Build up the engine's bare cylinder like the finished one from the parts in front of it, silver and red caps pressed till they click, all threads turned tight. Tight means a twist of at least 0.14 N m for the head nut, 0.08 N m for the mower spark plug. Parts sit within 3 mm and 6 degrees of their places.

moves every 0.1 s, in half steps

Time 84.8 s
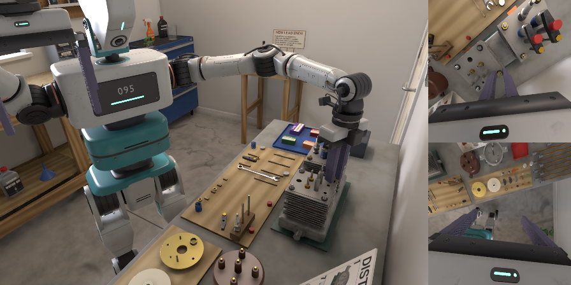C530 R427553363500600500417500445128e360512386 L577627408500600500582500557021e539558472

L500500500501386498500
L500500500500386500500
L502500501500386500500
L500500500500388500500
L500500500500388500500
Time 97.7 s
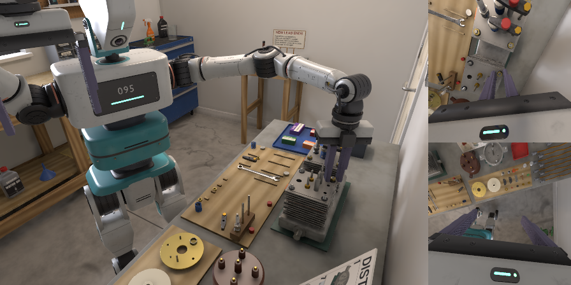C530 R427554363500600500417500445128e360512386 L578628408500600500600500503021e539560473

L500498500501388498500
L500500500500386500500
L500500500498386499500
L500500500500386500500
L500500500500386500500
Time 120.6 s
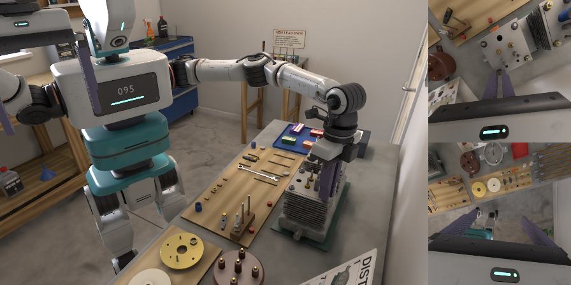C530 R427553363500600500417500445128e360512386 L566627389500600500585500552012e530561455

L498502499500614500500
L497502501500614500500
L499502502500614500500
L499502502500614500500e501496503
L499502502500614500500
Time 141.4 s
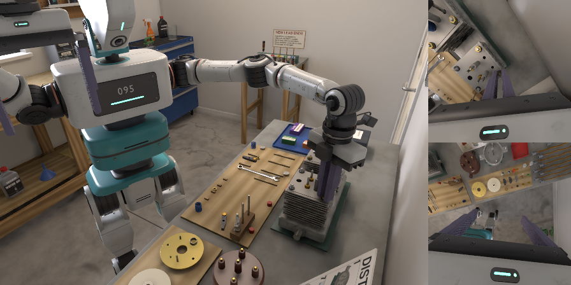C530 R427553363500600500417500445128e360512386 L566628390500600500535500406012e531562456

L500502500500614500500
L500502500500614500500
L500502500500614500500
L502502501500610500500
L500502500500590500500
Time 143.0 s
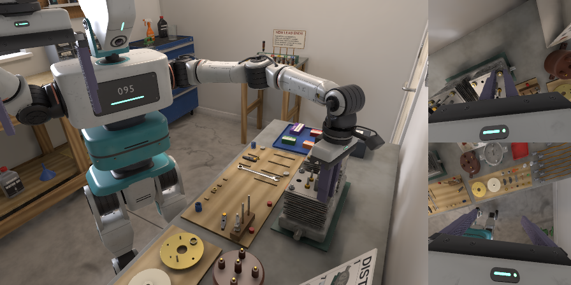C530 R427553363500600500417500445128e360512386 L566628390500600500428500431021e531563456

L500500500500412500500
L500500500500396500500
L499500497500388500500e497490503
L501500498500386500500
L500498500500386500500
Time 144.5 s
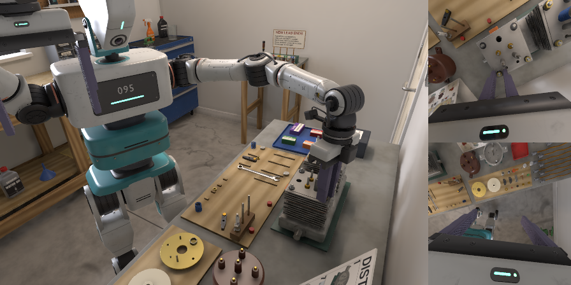C530 R427553363500600500417500445128e360511386 L566628390500600500574500568021e531561457

L500500500499386502500e496492494
L500500500500386500500
L501498498501386498500
L500500500500388500500
L500500500500388500500
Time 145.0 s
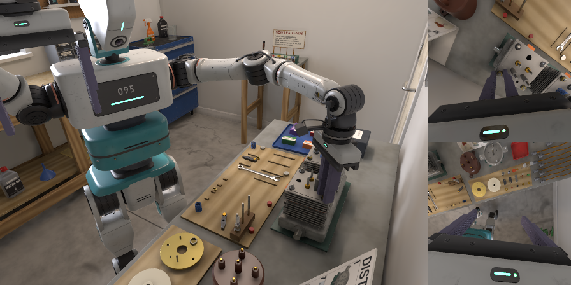C530 R427553363500600500417500445128e360512386 L566628390500600500475500597021e530559456

L502500501500386500500
L500500500500390500500
L498500499499410502500
L498500499499436502479
L500500500500466500500
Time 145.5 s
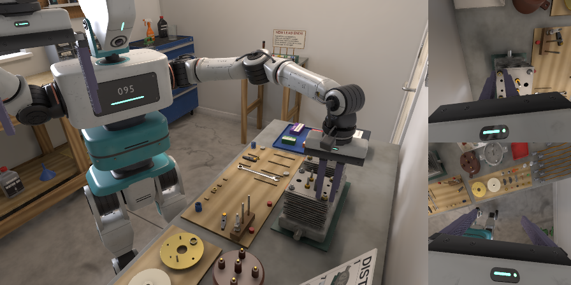C530 R427553363500600500417500445128e360512386 L566628390500600499409500542021e530559456

hold
L501500503502498501500
hold
hold
L501500503500506500500
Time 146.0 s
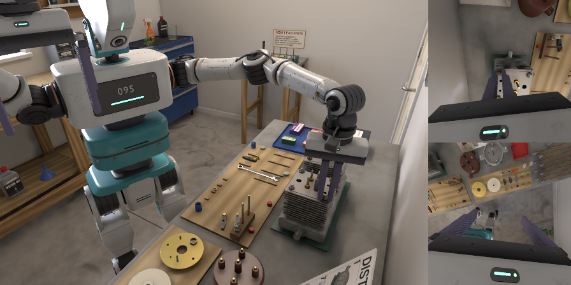C530 R427554363500600500417500445128e360512386 L566628390500600500407500537012e530559456

L502500501500532500500
L502500501500562500500
L501500503500588500500
L501500503500606500500
L502500501500614500500
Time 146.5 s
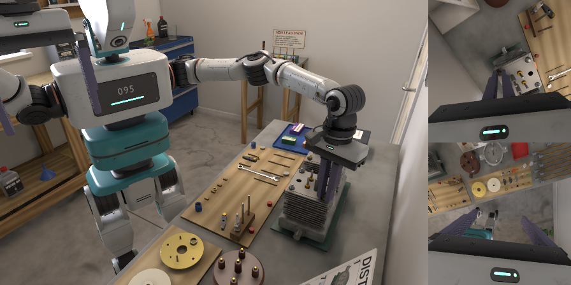C530 R427554363500600500417500445128e360512386 L566628390500600500447500585012e530560456

L502500501498616499500
L502500501498614499500
L502500501498614499500
L502500501498614499500
L502500501498614499500
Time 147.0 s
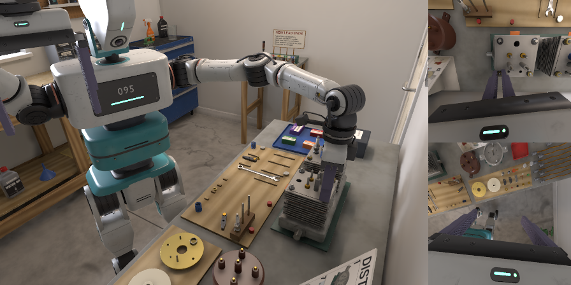C530 R427553363500600500417500445128e360512386 L566628390500600500551500586012e531561456

L502500501498614499500
L502500501500614500500e497496501
L502500501501614498500
L502500501498614499500
L500500500500614500500
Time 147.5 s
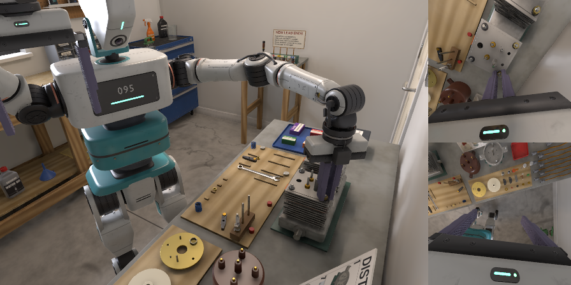C530 R427554363500600500417500445128e360511386 L566628390500600500600500496012e531561457

L500500500501616498500
L500500500500616500500
L500500500500614500500
L500500500500614500500
L500500500500614500500
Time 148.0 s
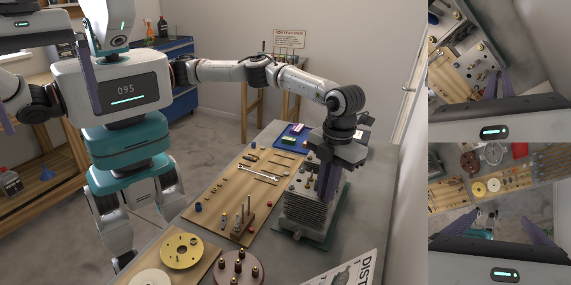C530 R427553363500600500417500445128e360511386 L566628390500600500543500410012e531562456

L500500500500614500500
L500500500500612500500
L500500500500592500500
L499500502500568500500
L499500502500540500500
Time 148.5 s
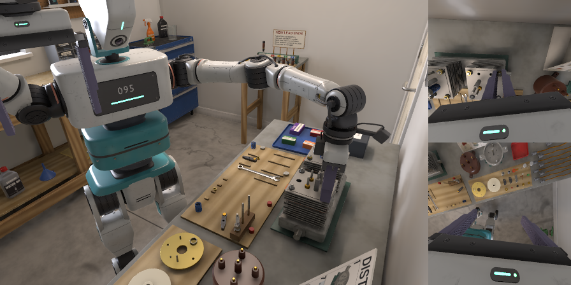C530 R427554363500600500417500445128e360511386 L566628390500600500458500409013e531563456

hold
hold
L499500502500502500510
L499500502500502500508
hold
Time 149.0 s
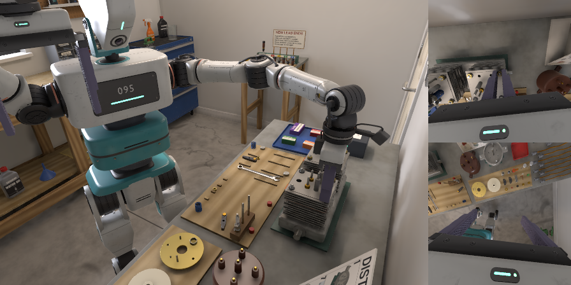C530 R427554363500600500417500445128e360511386 L566628390500600500452500412013e531563457

hold
hold
hold
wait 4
L501500498
hold
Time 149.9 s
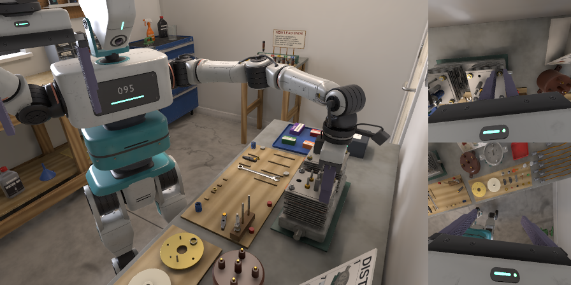C530 R427553363500600500417500445128e360511386 L566628390500600500451500413021e531563457

hold
hold
L500476500500494500500
L497446501500486500500
L489412507500474500500
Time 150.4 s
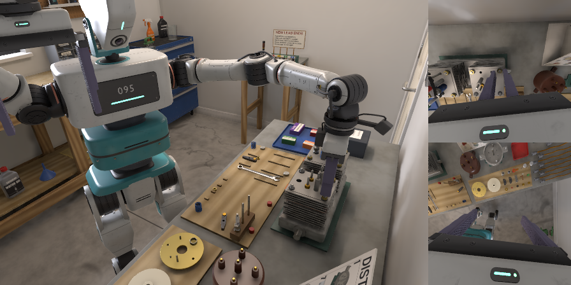C530 R427553363500600500417500445128e360511386 L565620390500600500458500409021e531560456

L479394516500466500500
L464400530500464500500e511440546
L449422541500464500500
L434456553502464501500
L423482560501464503500
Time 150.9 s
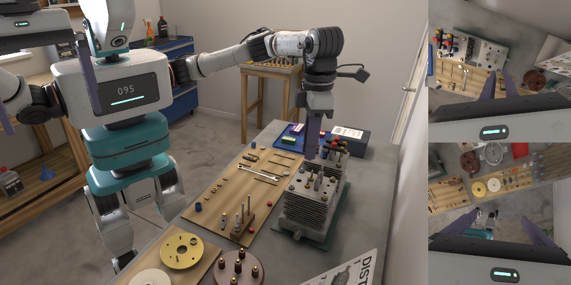C530 R427553363500600500417500445128e360512386 L552600400501600500491500400021e535547470

L413510564501462503500
L405532570501460503500
L403552574501458503500e521510578
L407564571499456502500e515512569
L408572567501456503500e513518553
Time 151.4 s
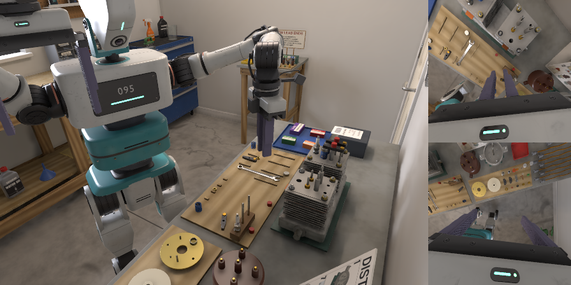C530 R427553363500600500417500445128e360512386 L527611419502600499531499405021e541548492

L411578566501456503500e510522542
L416584563501456503500e509522535
L418586562501456504500
L421590559501456504500
L424592558501456503500
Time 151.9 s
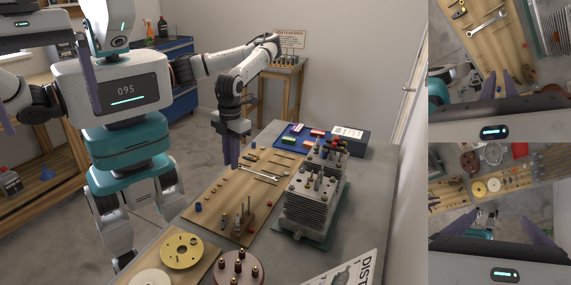C530 R427553363500600500417500445128e360512386 L505635436501600500566499425021e543554500

L430592552499458502500
L440590544499462502500
L459574532501470503500e502524475
L479554516500482500500
L492532504500492500500
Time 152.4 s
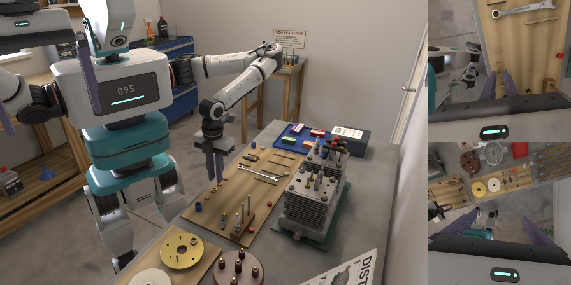C530 R427553363500600500417500445128e360512386 L493654445501600500584499445021e545562495

L497512501
hold
hold
hold
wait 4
L499518502500488500500
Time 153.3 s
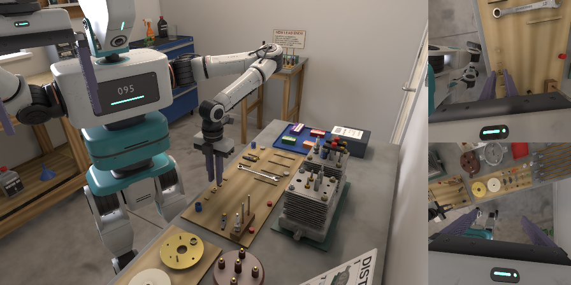C530 R427553363500600500417500445128e360512386 L493655445500600500584500446021e545563494

L501536504500478500500
L501538503500484500500
L500530500
L500518500
hold
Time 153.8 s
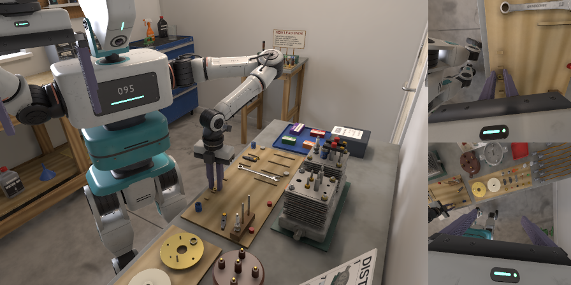C530 R427553363500600500417500445128e360512386 L493663446500600500589500455021e545567492

hold
L500498500500500500479
hold
hold
hold
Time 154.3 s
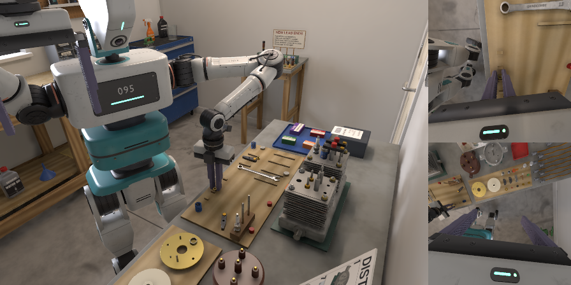C530 R427553363500600500417500445128e360512386 L493663446500600500589500455013e545567492

hold
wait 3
L500478500500488500500
L503452499500472500500
L513424494500444500500e498466529
L525404490500418500500e498458542
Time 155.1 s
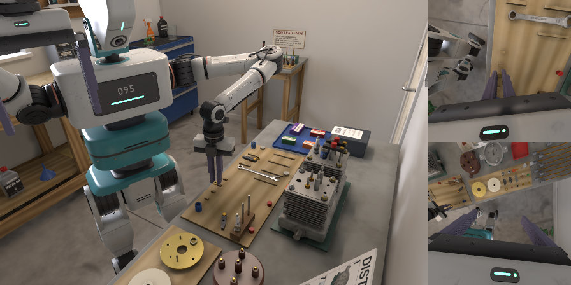C530 R427554363500600500417500445128e360512386 L495653445500600500597500477013e545563496

L542396483500404500500e495460545
L559400477502398501500e494466540
L575412469502396501500e494474530
L588426463500396500500e493480519
L595438460500396500500e495484507
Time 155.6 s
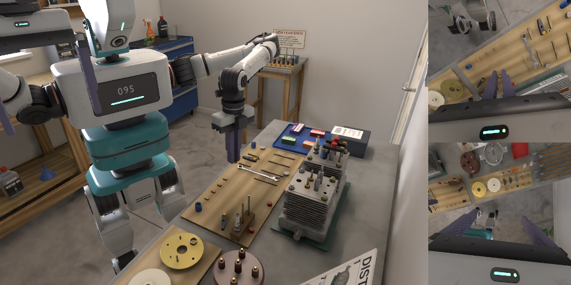C530 R427554363500600500417500445128e360512386 L512628438499600499575501566013e543555506

L602448460501396498500e496482494
L607460458501396498500e496480482
L608470454501396498500
L610484454501398498500
L610496454501400498500
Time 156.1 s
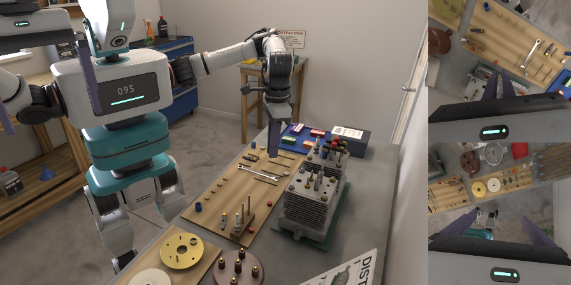C530 R427553363500600500417500445128e360512386 L541617426499600500485500599013e543551501

L597510461501410498500
L577522470499428497500
L545532482499454496500
L518534492501474498500
L505522498
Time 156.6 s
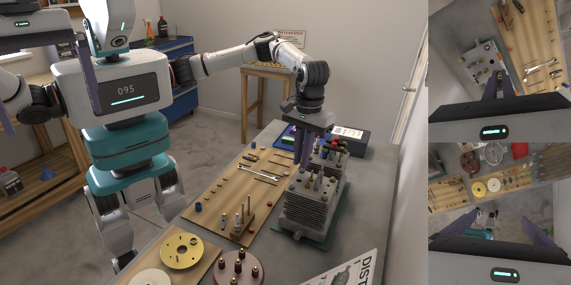C530 R427553363500600500417500445128e360512386 L557623419499600500433499574013e543553492

hold
hold
hold
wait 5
L501502498
L499504497
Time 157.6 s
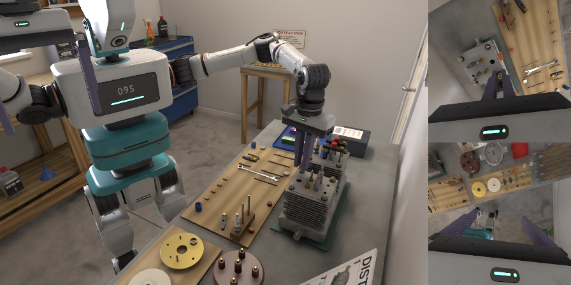C530 R427553363500600500417500445128e360512386 L558624419499600500433500574013e543553492

L498506499
L500506500
L500508500
L500510500
L500508500
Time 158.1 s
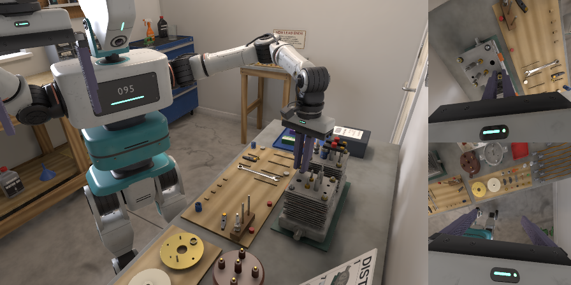C530 R427553363500600500417500445128e360512386 L557626419499600500433499574013e543554492

L500506500
L500506500
L500506500
hold
hold
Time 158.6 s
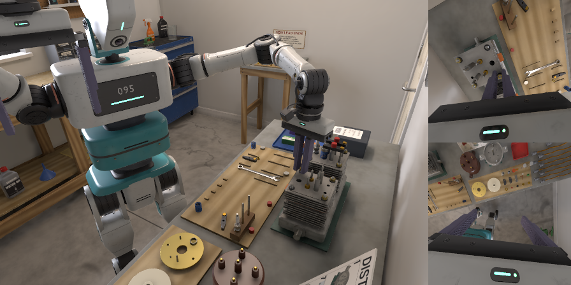C530 R427553363500600500417500445128e360512386 L557627419500600500432500574013e543554492

L499502502498530499500e501498504
L497502503498562499500
L496502505501586498500
L497502508500602500500
L499502508500610500500e501502509
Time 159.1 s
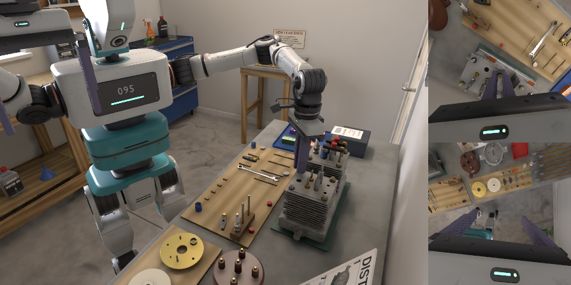C530 R427553363500600500417500445128e360512386 L557627420500600500497500600013e543555494

L499502508500610500500
L502502507500610500500
L504502506500610500500
L504502506500610500500
L507502505500610500500
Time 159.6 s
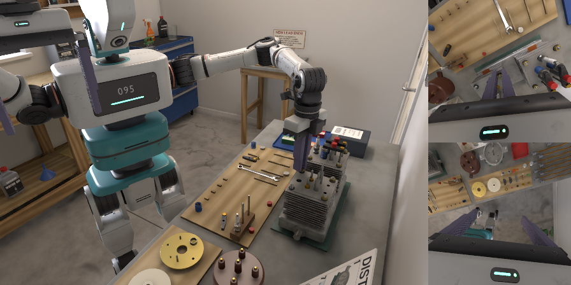C530 R427553363500600500417500445128e360512386 L558627422500600499585500553013e544557496

L508500503500610500500e501500498
L508500501500610500500
L507500498500610500500
L507500498501610498500
L506500496501610498500
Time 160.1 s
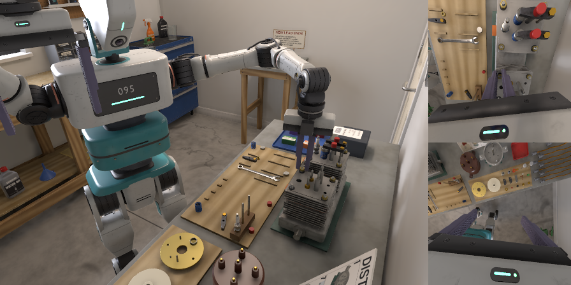C530 R427553363500600500417500445128e360512386 L560627422500600500588500453013e544558496

L506500496500610500500
L505500493500610500500e499502496
L503500492500610500500e499496491
L501500492500610500500
L501500492500610500500
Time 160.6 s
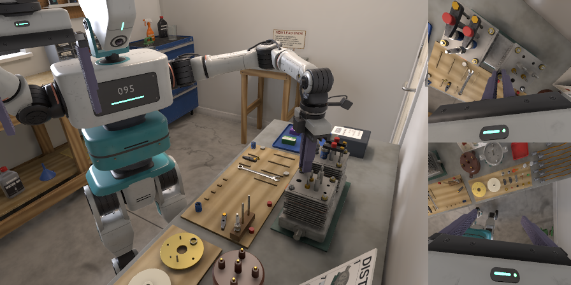C530 R427553363500600500417500445128e360512386 L561627420500600500504500400013e544559494

L499500491500612500500
L496498492500612500500
L496498494500610500500e499496491
L494498494501606498500
L495498496501586498500
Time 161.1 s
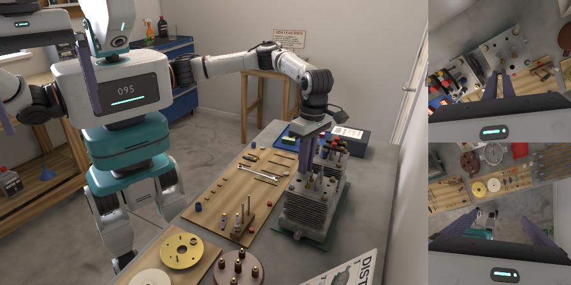C530 R427554363500600500417500445128e360512386 L560627418500600500417500444013e544560492

L496498499500562500500
L498498499500534500500
L498498499
hold
hold
L500498500500500500510
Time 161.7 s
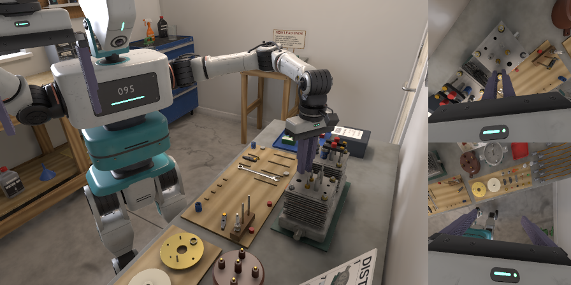C530 R427553363500600500417500445128e360512386 L560627418500600500407500463013e544560492

L500498500500500500508
hold
hold
L500500500499484502500
L501502503499454502500
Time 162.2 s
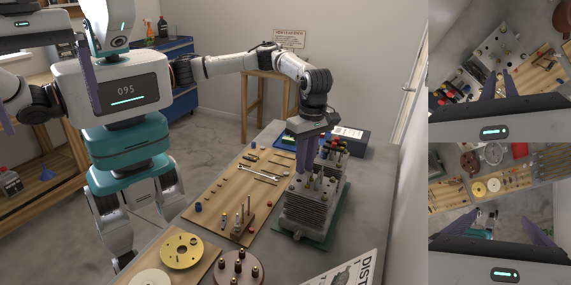C530 R427553363500600500417500445128e360512386 L560627418500600500411500454021e544560492

L504502506500424500500
L504500506500404500500
L504500508500394500500e500492506
L502500507500390500500
L500500506500388500500
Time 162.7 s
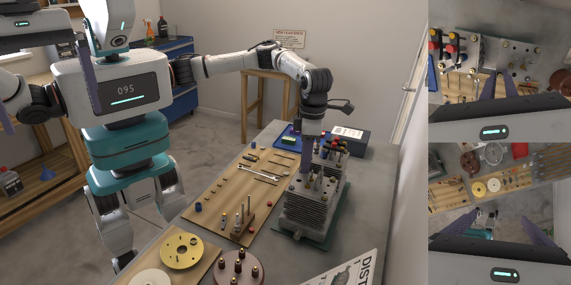C530 R427553363500600500417500445128e360512386 L561627420500600500485500401021e544559493

L498500506500388500500
L498500506499388502500
L496500505499390502500e499490504
L496500505500390500500
L495500502500388500500
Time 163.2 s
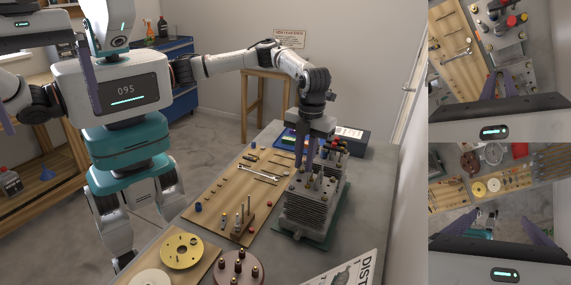C530 R427554363500600500417500445128e360512386 L560627421500600500572500430021e544558495

L496500501500388500500
L496500501500390500500
L494500498500390500500e498490499
L496500499500388500500
L497500497500388500500
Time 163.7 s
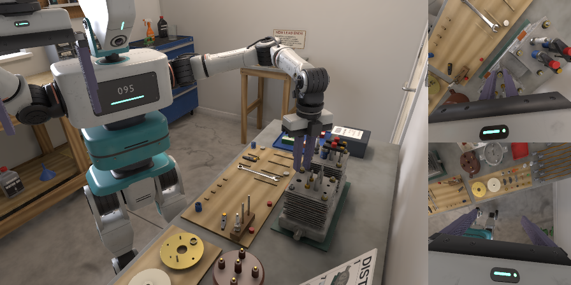C530 R427553363500600500417500445128e360512386 L559627421500600500592500538021e544557495

L497500497500388500500
L499500496500388500500
L501500496500390500500e497490497
L501500498500390500500
L501498498500388500500
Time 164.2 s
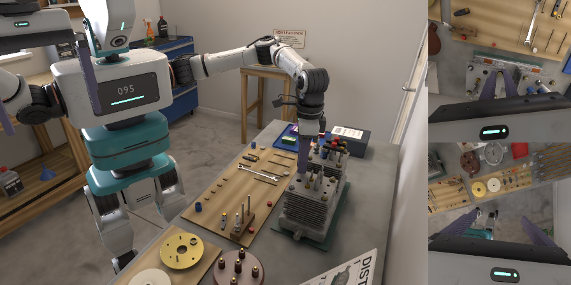C530 R427553363500600500417500445128e360512386 L558627420500600500513500599021e543555494

L501500498500388500500
L503500499500390500500e497492501
L502500501500390500500
L500500500500388500500
L500500500500400500500e497488497
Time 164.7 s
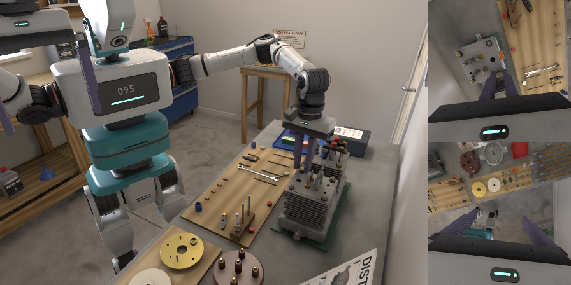C530 R427553363500600500417500445128e360512386 L559627420500600500420500561021e543554493

L502500501500424500500
L500500500500452500479
L500500500500480500500
L500500500500496500500
hold
